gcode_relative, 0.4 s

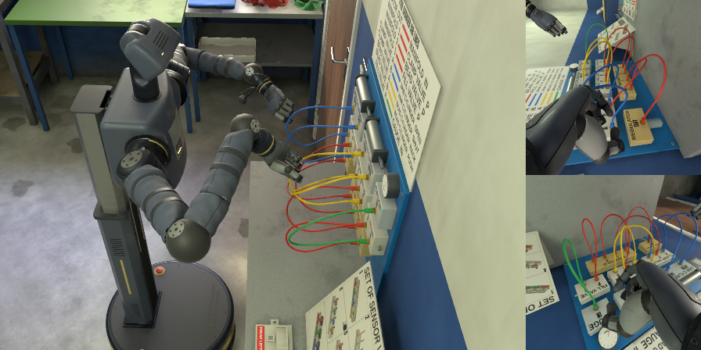R 485 -224 1247, 83 -36 -43, -4 72 -69, 10, tips 17 29 107, 17 65 108, 7 43 74, -10 40 66, -22 39 59. L 474 302 1053, 82 -9 -57, -1 98 -17, 10, tips 17 -29 106, 17 -65 108, 6 -44 74, -10 -40 66, -21 -38 60. Base. Camera 408 -1213 2197, -2 73 -68, 100 4 1

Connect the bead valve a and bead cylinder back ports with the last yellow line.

T1 G91 G1 X-64.5 Y-3.7 Z21.0 A0.0 B0.0 C0.0 S10.5
T2 G91 G1 X-69.8 Y-2.5 Z0.3
